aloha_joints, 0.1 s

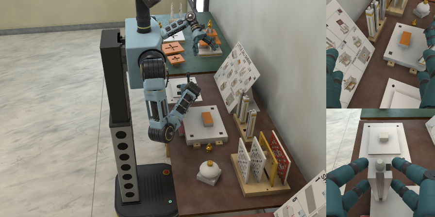R joints 0 23 -50 121 49 -56 48, 266 109 168, 0 84 -55, 100 0 0, 31, tips 19 -24 130, 19 23 131, -19 23 131, -19 -24 130. L joints -8 43 27 110 -81 93 -152, 411 312 296, 28 -77 -57, -94 -34 0, 112, tips 19 66 131, 19 -66 131, -19 -66 131, -19 66 131. Torso joints 803. Base. Camera 24 -1365 1198, 6 79 -62, 99 -10 -3
[-0.147, 0.745, 0.476, 1.914, -1.411, 1.623, -2.658, 1.00, 0.019, 0.066, 0.131, 0.019, -0.066, 0.131, -0.019, -0.066, 0.131, -0.019, 0.066, 0.131, -0.003, 0.398, -0.874, 2.112, 0.858, -0.982, 0.846, 0.28, 0.019, -0.024, 0.130, 0.019, 0.023, 0.131, -0.019, 0.023, 0.131, -0.019, -0.024, 0.130, 0.803, 0.000, 0.000, 0.000]

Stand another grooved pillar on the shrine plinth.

[-0.148, 0.744, 0.477, 1.915, -1.411, 1.623, -2.657, 1.00, 0.019, 0.066, 0.131, 0.019, -0.066, 0.131, -0.019, -0.066, 0.131, -0.019, 0.066, 0.131, -0.004, 0.398, -0.874, 2.113, 0.857, -0.982, 0.847, 0.33, 0.019, -0.026, 0.130, 0.019, 0.027, 0.131, -0.019, 0.026, 0.131, -0.019, -0.026, 0.130, 0.803, 0.000, 0.000, -0.001]
